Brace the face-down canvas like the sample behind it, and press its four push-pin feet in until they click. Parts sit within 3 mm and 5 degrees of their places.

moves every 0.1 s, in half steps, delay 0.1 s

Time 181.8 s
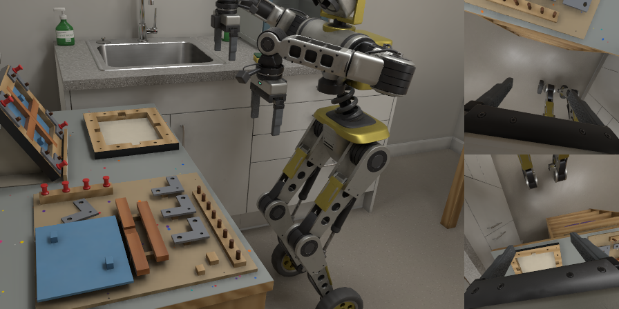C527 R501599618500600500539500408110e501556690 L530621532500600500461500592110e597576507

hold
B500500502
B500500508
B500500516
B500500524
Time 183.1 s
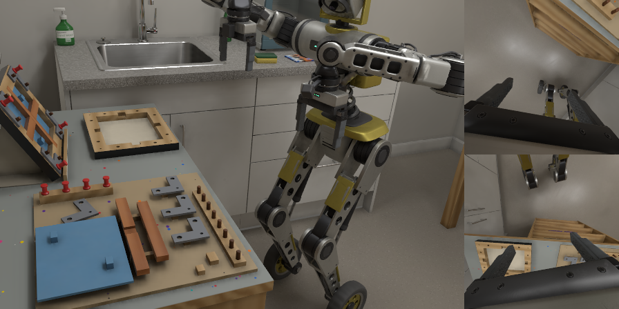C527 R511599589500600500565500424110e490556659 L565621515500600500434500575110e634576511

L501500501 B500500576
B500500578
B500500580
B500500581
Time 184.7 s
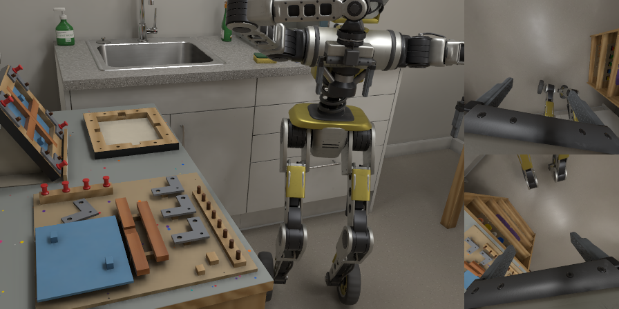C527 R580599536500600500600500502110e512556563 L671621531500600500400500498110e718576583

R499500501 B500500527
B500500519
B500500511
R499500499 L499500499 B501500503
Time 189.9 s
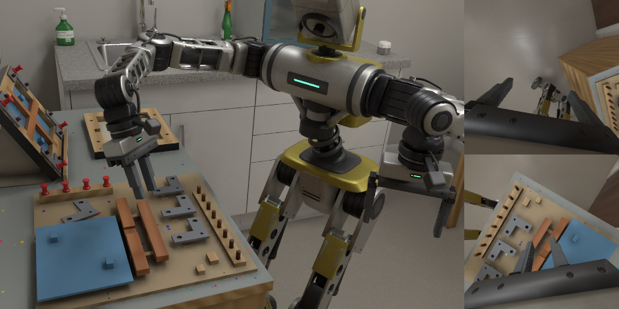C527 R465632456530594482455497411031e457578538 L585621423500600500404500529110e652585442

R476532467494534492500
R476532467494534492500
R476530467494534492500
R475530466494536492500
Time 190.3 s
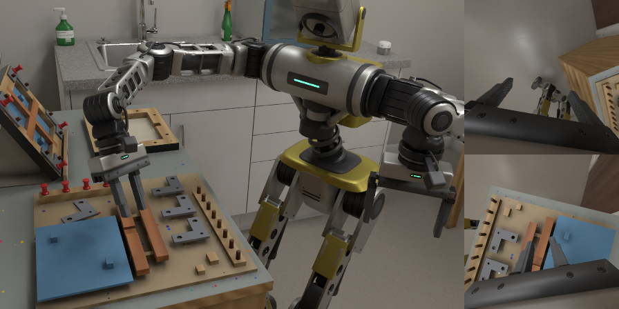C527 R460639449530591470433498426031e458583536 L585621423500600500404500529110e652585442

R475530466493536493500
R475530466494534495500
R475530468495534493500
R475530468493534493500
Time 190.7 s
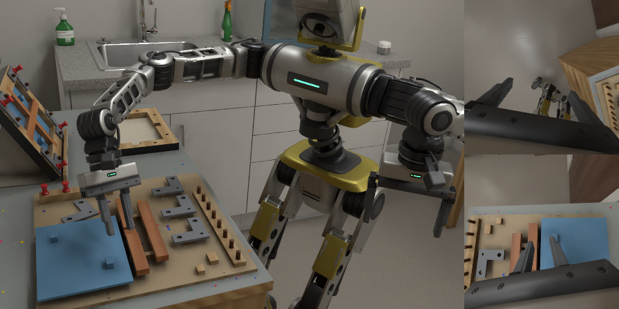C527 R454646441525587459415499447031e460588533 L585621423500600500404500529110e652585442

R476528470491532495500
R485516481494520497500
R494504495499506501500
hold
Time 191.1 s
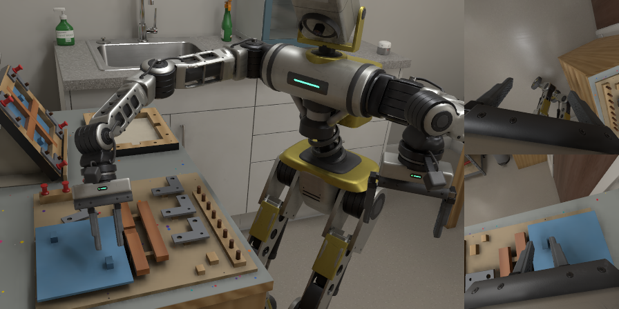C527 R450651436520585451407501463031e461593531 L585621423500600500404500529110e652585442

hold
R497520500500500500500
R496538502500502500500
R497538500
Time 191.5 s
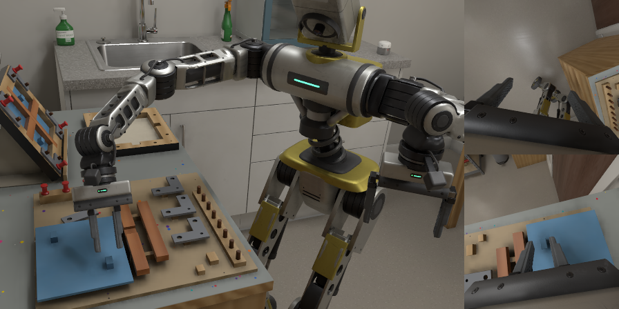C527 R450653436519585451407500463031e461593531 L585621423500600500404500529110e652585442

R499524499
R501518499
R500516500
R500510500
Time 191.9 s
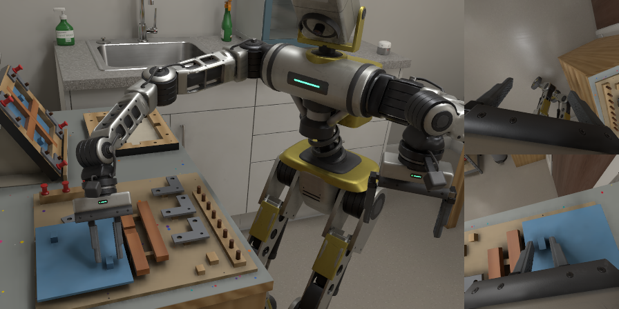C527 R449659436519585451407500464031e462597530 L585621423500600500404500529110e652585442

hold
hold
R500500500500500500497
R499500501500500500496
hold
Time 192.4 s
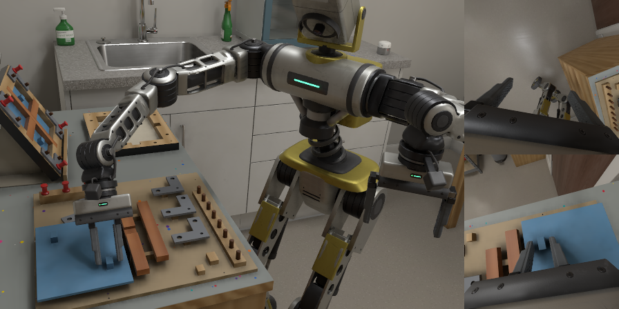C527 R449660436519585451407500464028e463598529 L585621423500600500404500529110e652585442

R500500500500500500497
hold
R500500500500500500497
hold
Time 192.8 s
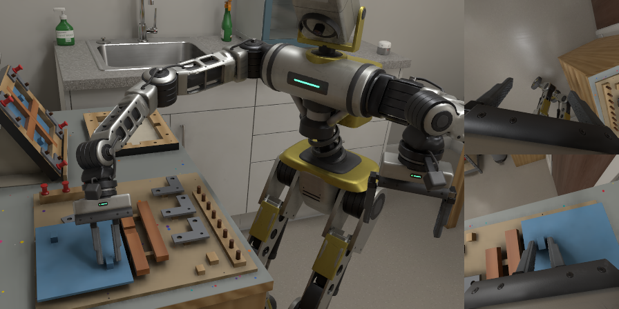C527 R449660436519585451407500464024e463598530 L585621423500600500404500529110e652585442

R500500500500500500497
hold
R500500500500500500497
hold
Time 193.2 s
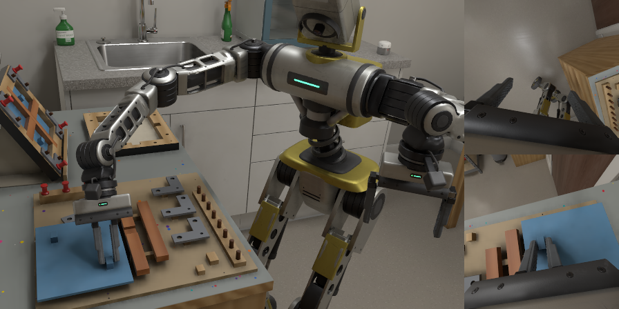C527 R449660436519585451407500464018e463598530 L585621423500600500404500529110e652585442

R500500500500500500497
hold
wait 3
R500494500
R500484503
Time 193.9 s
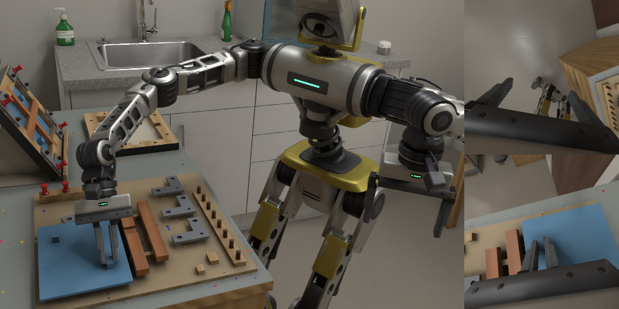C527 R449660436519585451407500464013e463598530 L585621423500600500404500529110e652585442

R504454520e474462531
R506432541e460440558
R511450570
R516482594
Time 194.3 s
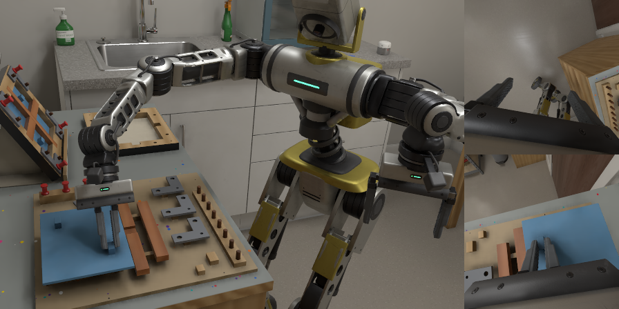C527 R450651440519585450407499464013e458590536 L585621422500600500404500529110e652585442

R518498604501498501500
R518498604
R517500605
R514502606500500500497
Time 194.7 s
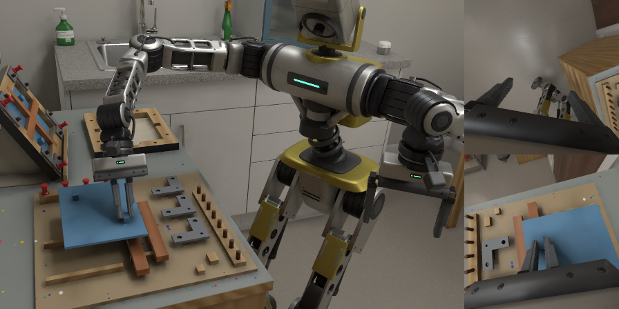C527 R454648462518585451407499464013e449583559 L585621423500600500404500529110e652585442

R511500606501500501496
R510500607503500500508e505492600
R507502607
R504500607501498501500
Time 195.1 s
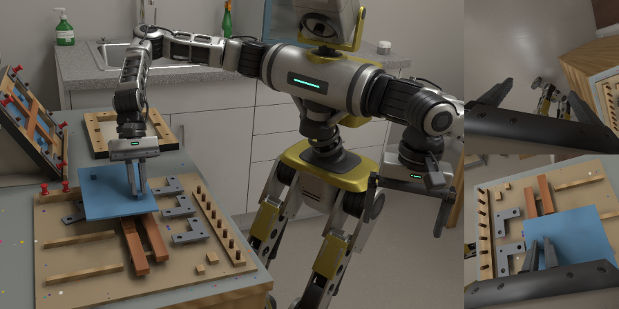C527 R457648486517585451407498464012e448582582 L585621423500600500404500529110e652585442

R501500608
R498500605
R496500605
R494500606501500501500
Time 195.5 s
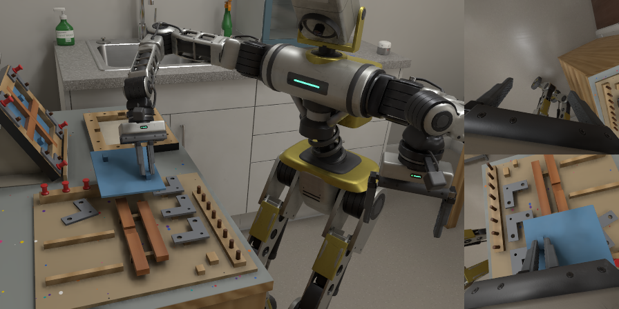C527 R457648509517585451407498464012e455585606 L585621423500600500404500529110e652585442

R493500608
R489500607501498501500
R487502605
R486502607501500501500e583534563
